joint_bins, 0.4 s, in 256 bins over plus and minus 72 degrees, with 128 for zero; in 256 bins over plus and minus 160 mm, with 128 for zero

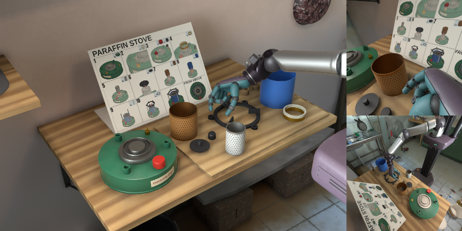R joints 47 107 82 61 -44 53 -23, 641 41 91, -33 62 -71, 88 47 0, 29, tips 15 16 125, 15 77 125, 6 43 74, -10 40 66, -21 39 60. Torso joints 806. Base. Camera -318 747 868, 73 -40 -56, -51 -86 -4

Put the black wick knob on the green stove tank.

128 128 128 128 128 128 128 79 128 128 128 128 128 128 128 128 128 128 128 128 128 128 128 128 128 128 128
